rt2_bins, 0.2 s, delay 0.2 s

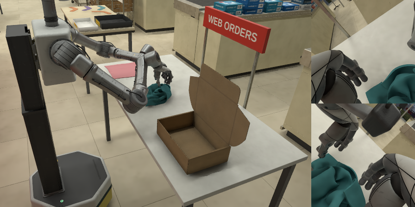R 671 -55 905, 0 0 -100, 96 29 0, 49, tips 13 18 134, 25 83 135, 6 83 136, -11 84 131. L 720 81 873, -3 0 -100, -99 -14 3, 49, tips 13 -18 134, 25 -83 136, 6 -83 135, -11 -85 131. Base. Camera -35 -1443 1696, 37 77 -52, 91 -41 3

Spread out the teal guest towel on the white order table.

0 134 130 109 128 128 128 135 128 128 128 128 128 128 128 128 128 128 128 128 136 130 107 128 128 128 134 128 128 128 128 128 128 128 128 128 128 128 128 128 128 128
